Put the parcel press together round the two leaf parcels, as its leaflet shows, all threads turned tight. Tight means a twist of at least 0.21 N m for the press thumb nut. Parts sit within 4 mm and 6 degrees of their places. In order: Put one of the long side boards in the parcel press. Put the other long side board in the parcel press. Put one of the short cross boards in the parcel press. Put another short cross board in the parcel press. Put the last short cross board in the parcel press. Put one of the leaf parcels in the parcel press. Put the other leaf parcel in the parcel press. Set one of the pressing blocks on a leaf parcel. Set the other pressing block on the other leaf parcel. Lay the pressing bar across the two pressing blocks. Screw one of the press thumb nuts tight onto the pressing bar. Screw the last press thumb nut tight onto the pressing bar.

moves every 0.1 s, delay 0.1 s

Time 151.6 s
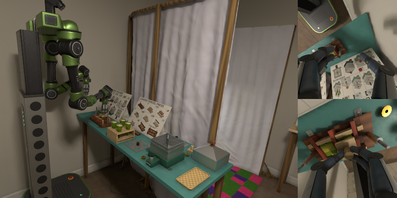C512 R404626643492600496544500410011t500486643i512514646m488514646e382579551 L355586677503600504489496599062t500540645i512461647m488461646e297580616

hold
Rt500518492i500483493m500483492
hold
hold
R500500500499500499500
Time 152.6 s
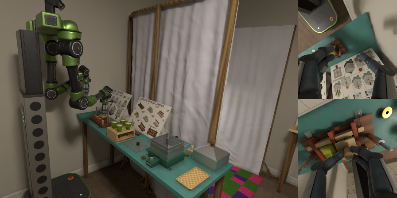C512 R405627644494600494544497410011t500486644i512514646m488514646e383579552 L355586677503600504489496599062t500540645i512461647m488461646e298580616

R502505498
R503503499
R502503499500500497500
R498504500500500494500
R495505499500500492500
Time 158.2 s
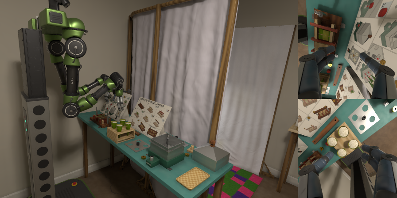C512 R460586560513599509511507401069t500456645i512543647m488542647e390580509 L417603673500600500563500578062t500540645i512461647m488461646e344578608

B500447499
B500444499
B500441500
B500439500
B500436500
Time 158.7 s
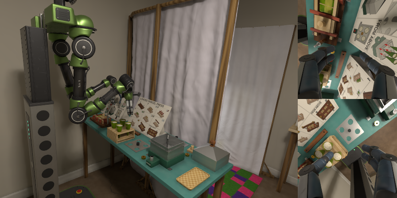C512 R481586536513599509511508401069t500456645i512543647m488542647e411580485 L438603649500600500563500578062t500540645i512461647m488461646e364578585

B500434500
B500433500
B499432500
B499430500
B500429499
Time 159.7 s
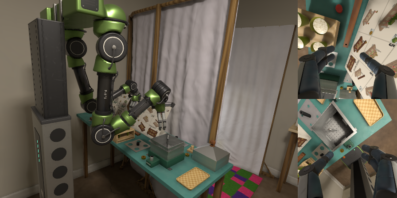C512 R531586478513599509511508401069t500456645i512543647m488542647e461580427 L488603591500600500563500578062t500540645i512461647m488461646e415578526

B500431500
B500432500
B500433500
B500435499
B500438499
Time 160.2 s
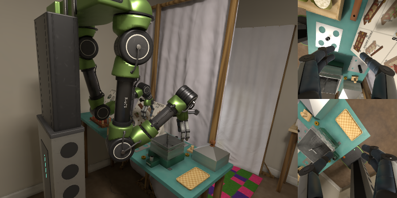C512 R556586449513599509511508401069t500456645i512543647m488542647e486580399 L513603562500600500563500578062t500540645i512461647m488461646e440578498

B500440500
B500442500
B500445500
B500449500
B500452500
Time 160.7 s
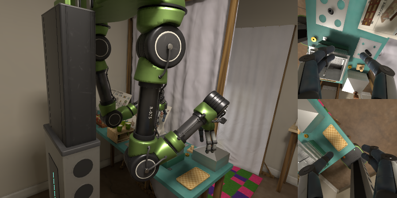C512 R577586425513599509511508401069t500456645i512543647m488542647e506580375 L534603538500600500563500578062t500540645i512461647m488461646e460578474

B500455500
B500459500
B500463500
B500467500
B500471500
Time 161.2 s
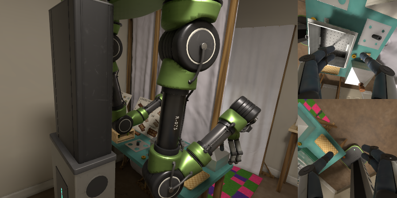C512 R592586407513599509511508401069t500456645i512543647m488542647e521580358 L550603520500600500563500578062t500540645i512461647m488461646e474578458

B500476500
B500480500
B500485500
B500489500
B500493500
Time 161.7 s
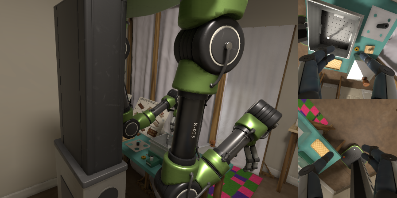C512 R600586399513599509511508401069t500456645i512543647m488542647e527580351 L557603512500600500563500578062t500540645i512461647m488461646e481578450

hold
hold
hold
L509504508
L523509516499500500500
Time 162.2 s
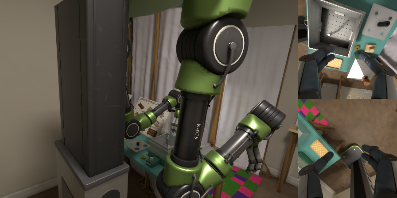C512 R600586398513599509511508401069t500456645i512543647m488542647e528580350 L558603511500600500563500578062t500540645i512461647m488461646e482578450

L541516528499500501500
L555522538498500501500
L563530544498500501500
L564537545
L555544538499500500500
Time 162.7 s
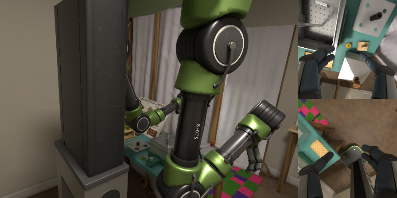C512 R600586398513599509511508401069t500456645i512543647m488542647e528580350 L577612524498600497563504578062t500540645i512461647m488461646e500569463

L543548529
L527544517
L513537508
L504524502
L500513500
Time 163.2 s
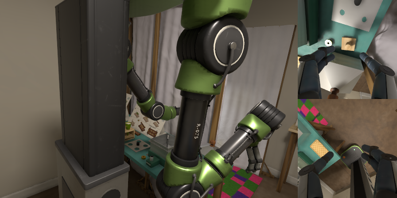C512 R600586398513599509511508401069t500456645i512543647m488542647e528580350 L591629533497600496563505578062t500540645i512461647m488461646e512559472

hold
L500501500500500500500
hold
hold
hold
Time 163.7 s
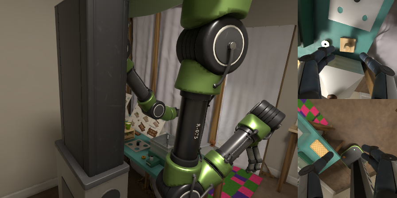C512 R600586398513599509511508401069t500456645i512543647m488542647e528580350 L591631533497600496563505578062t500540645i512461647m488461646e513559472

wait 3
L499499499
hold
hold
L499507498t500492500i500508500m500508500
L500517496t500488500i500512500m500512500
L500525496t500488500i500512500m500512500
L500527497t500488500i500512500m500512500
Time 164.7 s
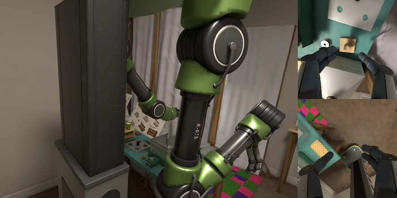C512 R600586398513599509511508401069t500456645i512543647m488542647e528580350 L592635533497600496563505578046t500532645i512469647m488469646e514558472

L499525499t500488500i500512500m500511500
L499520500t500488500i500512500m500511500
L499512500t500489500i500511500m500511500
Lt500497499i500503499m500502500
Lt500490496i500508497m500507498
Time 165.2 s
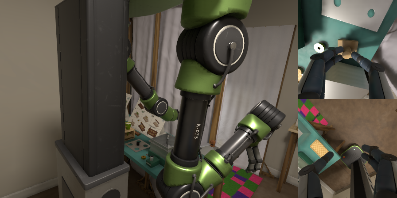C512 R600586398513599509511508401069t500456645i512543647m488542647e528580350 L592643533497600496563505578015t500516646i512484647m488484647e517555474

Lt500483492i500514494m500512495
Lt500479490i500517493m500516493
Li500517493
Lt500483492m500514494
L499499499t500488495i500513495m500511496
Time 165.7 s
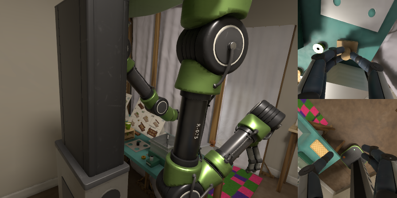C512 R600586398513599509511508401069t500456645i512543647m488542647e528580350 L592644533497600496563505578011t500513644i512485646m488485646e517555474

L499491499
L499477499
L497462500501497499500
L493451501502491499500
L485449503504483498500t500486494m500512496
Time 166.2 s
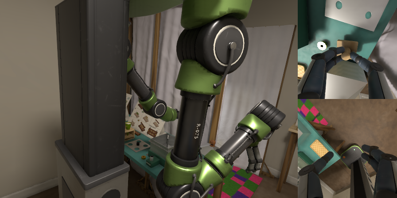C512 R600586398513599509511508401069t500456645i512543647m488542647e528580350 L591634533498600497560503580012t500514644i512485646m488485646e513559471

L478454505506473497500t500484493i500515494m500514495
L470465507507464496500t500482492i500517493m500515494
L466476509508458494500t500481491i500518493m500516493
L464486511509455493500
L463492511509453491500
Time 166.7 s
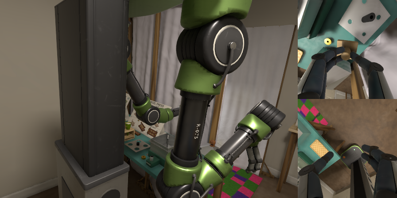C512 R600586398513599509511508401069t500456645i512543647m488542647e528580350 L581621536504600507517493598011t500514644i512485646m488485646e505566465

L463496512509453490500
L462498512508453488500
L462498512507453487500
L462498511506454486500
L463498511506454484500
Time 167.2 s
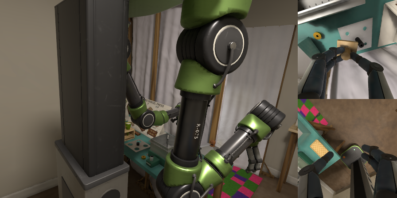C512 R600586398513599509511508401069t500456645i512543647m488542647e528580350 L566619542512597522452487587011t500514644i512486646m488485646e499570462

L463498511505455483500
L463498511504455481500
L463498511503456480500
L462499511503456479500
L462498511502457478500
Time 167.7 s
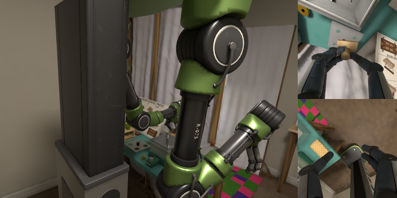C512 R600586398513599509511508401069t500456645i512543647m488542647e528580350 L552619547520591537409503541011t500514644i512486646m488485646e493572462

L462499510501458476500
L463498510500459475500t500484493i500516493m500514494
L463499510500460474500t500483492i500517493m500515494
L463498511499461472500t500482491i500518492m500516493
L464499510499462472500t500484493i500516493m500514494
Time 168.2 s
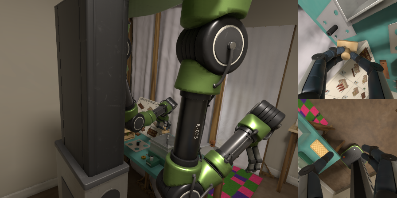C512 R600586398513599509511508401069t500456645i512543647m488542647e528580350 L537619552526583550408537486011t500514644i512486646m488485646e484575461

L465498510498465472500t500488495i500512495m500511496
L470499508498470475500
L475498507498476479500
L483499504499483485500
L490498502
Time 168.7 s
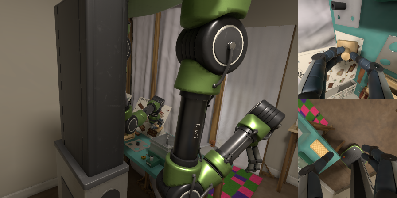C512 R600586398513599509511508401069t500456645i512543647m488542647e528580350 L526618556530575558438562452012t500514644i512485646m488485646e477577458

hold
hold
hold
hold
B500502500
B500508500
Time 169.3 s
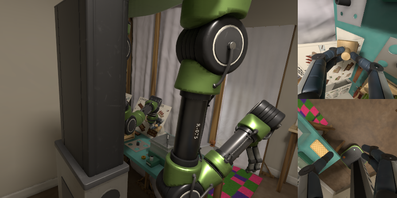C512 R600586398513599509511508401069t500456645i512543647m488542647e528580350 L525618557530574559441564450012t500514644i512485646m488485646e476577458

B500517500
B500527500
B500535500
B500543500
B500549500
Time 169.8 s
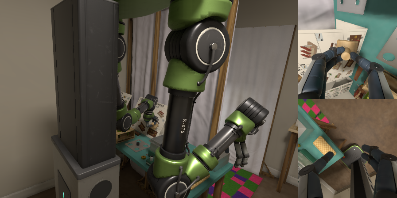C512 R590586410513599509511508401069t500456645i512543647m488542647e517580362 L515618569530574560441564450012t500514644i512485646m488485646e466577470

B500555500
B500559500
B500562499
B500564499
B500565500
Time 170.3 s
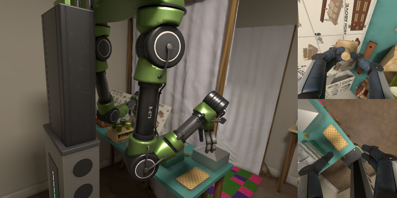C512 R568586435513599509510508401069t500456645i512543647m488542647e496580387 L494618593530574559441564450012t500514644i512485646m488485646e444577495

B500565500
B500563500
L500499499 B500559500
B500554500
B500548500
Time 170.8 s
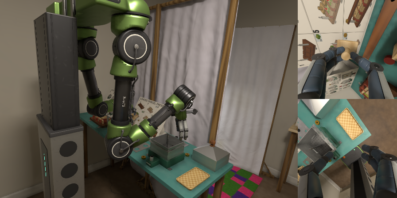C512 R546586461513599509510507401069t500456645i512543647m488542647e474580412 L471618619531575559441564450012t500514644i512485646m488485646e422577520

B500542500
B500535500
B500526500
B500517500
B500508500
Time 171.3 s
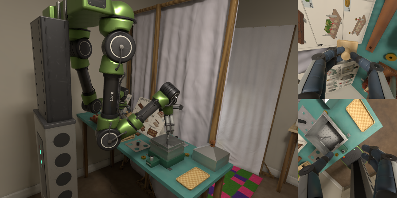C512 R534586474513599509511507401069t500456645i512543647m488542647e462580426 L460618633531575559441564450012t500514644i512485646m488485646e411577533

Lt500488496i500513495m500512495
hold
hold
hold
hold
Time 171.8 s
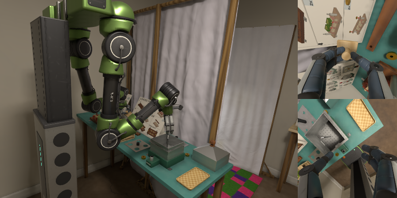C512 R535586474513599509510508401069t500456645i512543647m488542647e462580426 L460618632530574559441564450012t500515645i512486646m488486645e411577534

L493499502497495496500
L488497503494489492500
L480495505493481485500
L473493508492474479500
L467493510490468475500
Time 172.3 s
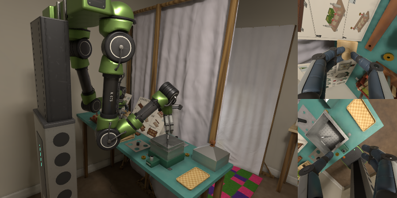C512 R535586474513599509510508401069t500456645i512543647m488542647e462580426 L455617634530575559460566437012t500515645i512486646m488486645e409577535

L463492512487465474500
L461492512484462475500t500486494
L461491513482461477500t500484493i500515494m500513495
L462491513481461479500t500482492i500516493m500515494
L462491513480460480500t500481491i500517492m500516493
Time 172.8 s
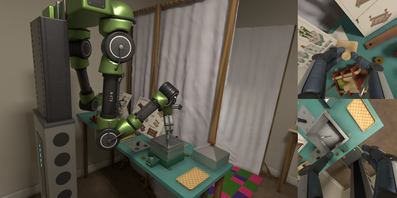C512 R535586474513599509510508401069t500456645i512543647m488542647e462580426 L440614640524579557521553418011t500514645i512486646m488486645e405576540

L463491512479460482500
L463491512479459483500
L464491512479458485500t500484493i500515494m500514494
L464491512478458486500t500482492i500516493m500515494
L466491512476458489500t500484493i500515494m500514494
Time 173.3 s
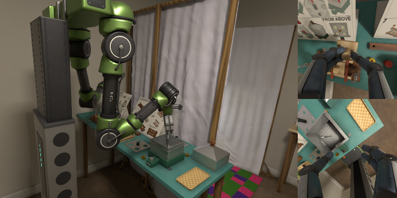C512 R535586474513599509510508401069t500456645i512543647m488542647e462580426 L425611646514589542574519435011t500514644i512486646m488486645e400573549

L467492512474459491500t500488495i500512495m500511496
L468492512473459493500
L468492512474459495500
L467491512476457497500
L466492512479456500500
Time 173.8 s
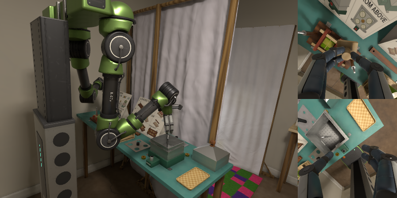C512 R535586474513599509510508401069t500456645i512543647m488542647e462580426 L412609651506599513599496485012t500515644i512486646m488486645e396567561

L465494512483454502500
L465498511486454504500
L466506511488455506500t500486495
L469516510490458507500t500484493i500514494m500513494
L475530508493467506500t500482492i500516493m500515494
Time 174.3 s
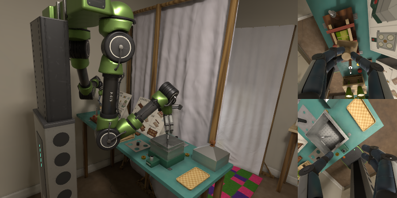C512 R534586474513599509510508401069t500456645i512543647m488542647e462580426 L398610656499600492589505546012t500515645i512486646m488486645e392563567

L482540505495476505500t500481491i500517492m500516493
L490542502498486504500
L495537500
L499525499
hold
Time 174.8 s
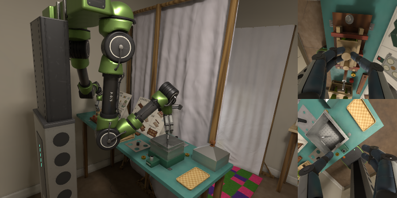C512 R534586474513599509510508401069t500456645i512543647m488542647e462580426 L393625658496599487576511564011t500514644i512486646m488486645e392562568

Lt500483493i500515494m500514494
Lt500488495i500511495m500510496
L500499498500500500500
hold
hold
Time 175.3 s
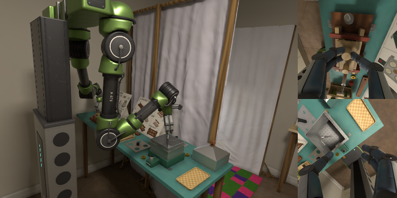C512 R534586474513599509510507401069t500456645i512543647m488542647e462580426 L393627658496599487576511564012t500515644i512486646m488486645e392563568

hold
hold
hold
L501498498
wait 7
L499501499500499499500
L499503498501499498500
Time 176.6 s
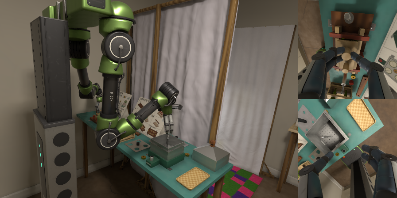C512 R534586474513599509510508401069t500456645i512543647m488542647e462580426 L393627657496599487576511564012t500515644i512486646m488486645e392563567

L499505498
L500506498
L500505501
L500503502501500500500
L500502501504500500500
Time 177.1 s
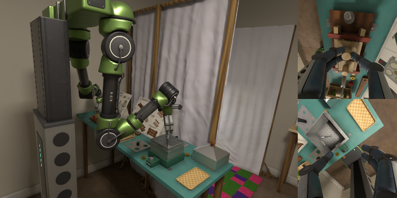C512 R534586474513599509510508401069t500456645i512543647m488542647e462580426 L393629658498599488576509565012t500515644i512486646m488486645e392562568

L500502497507500500500
L500503494508500499500
L500503493508500499500
L500501494
hold
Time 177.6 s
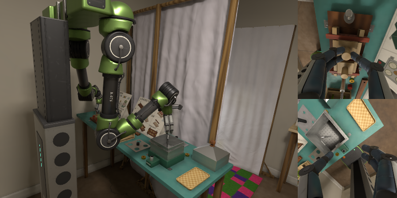C512 R534586474513599509510508401069t500456645i512543647m488542647e462580426 L393630657499600497576503565012t500515644i512486646m488486645e392567561

L499499498
hold
hold
hold
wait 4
Lt500490496i500508497m500508497
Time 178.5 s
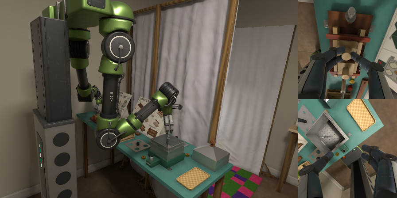C512 R534586474513599509510508401069t500456645i512543647m488542647e462580426 L393630656499600498576502565014t500516645i512485646m488485646e392567561

Lt500497499i500503499m500503499
L500498499t500501500i500499500m500499500
Lt500502500i500498500m500498500
L500497499t500503500i500497500m500497500
L500495499t500504500i500496500m500496500
L500485499t500513500i500486500m500486500
L502472497t500520501i500479501m500479501
L513456492t500521501i500479501m500479501
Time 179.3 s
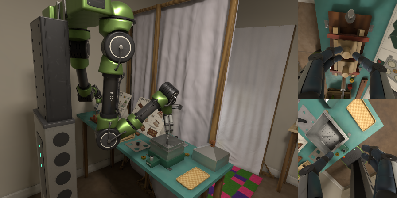C512 R534586474513599509510507401069t500456645i512543647m488542647e462580426 L393627657499600498576502565038t500528645i512473646m488473646e392567560

L528446484
L548453475
L564467466
L575484461499500500500
L579496459
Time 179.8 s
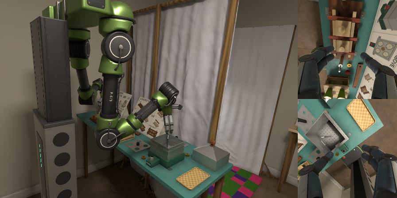C512 R535586474513599509510507401069t500456645i512543647m488542647e462580426 L412611647498600498576502565066t500542646i512459647m488459647e399572552

L580503458
L580507458
L580510458500500500500
L580514458i500499500
L577522459
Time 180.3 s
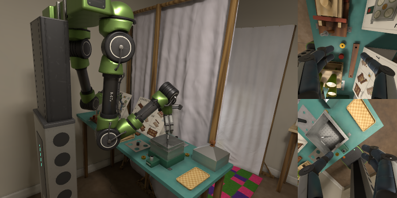C512 R535586474513599509510507401069t500456645i512543647m488542647e462580426 L444614630498600498575503565066t500542646i512459647m488459647e407576539

L572531462500500500500
L557542470
L541549478
L523547486
L511539492
